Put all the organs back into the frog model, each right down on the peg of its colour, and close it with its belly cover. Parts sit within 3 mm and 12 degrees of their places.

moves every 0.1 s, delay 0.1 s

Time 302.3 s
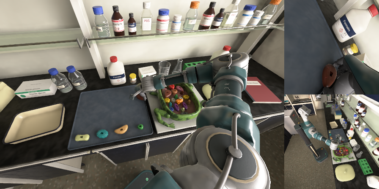C550 R497645367521598507440507580041t515515624i515599626m506544569r491541561l479540555e574558326 E462549

Rt500501500i500499500m500500501r500500501l500499500
Rt500499500i500501500l500499501
Rt500499500
Rt500499500i500503499l500500501
Rt500498500i500503499
Rt500497500i500503499
Ri500504499
Ri500503499
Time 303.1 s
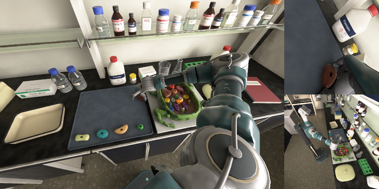C550 R497645367521598507440508580045t515512624i515600626m506544570r491541562l479539556e574558326 E462549

Rt500495500i500503499m500500502r500500502l500500501
Rt500489500m500500503l500500502
Rt500488500i500499500m500500503
Rm500500502r499500502l500500502
Rt500496500i500498501
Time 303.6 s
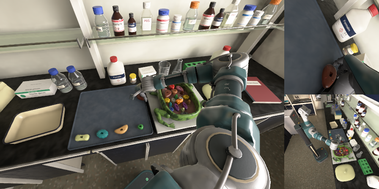C550 R497645367521597507440508580057t515500624i515602625m506543573r491541564l478539558e574558326 E462549

Rt500498500i500497501m500500501r500500502
R499496499i500496500l501500501
R499492499i500496500
R500488499
R500487499
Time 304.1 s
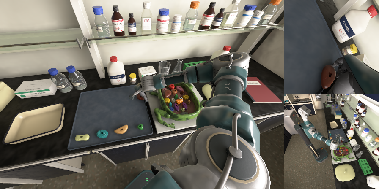C550 R496643367521597507440508580058t515497624i515597625m506543574r490541566l479539560e575557326 E462549

R500489500
R499492500
R499495499
hold
hold
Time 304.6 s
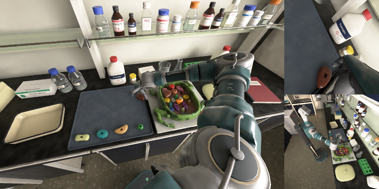C550 R496639368521597507440508580058t515497624i515597625m506543574r490541566l479539560e575557325 E462549

hold
R498501501498504500500i500499500
R497503503496508500500
R497505503496509500500
R498507501497508500500e491498506
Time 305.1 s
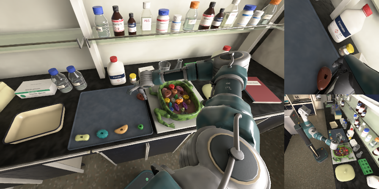C550 R495640369521598500448511585057t515497624i515596625m506543574r490541566l479539560e572557327 E462549

R499508500
R500508498
R501508498
R501506498t500503500i499497500
R500504498i500497500
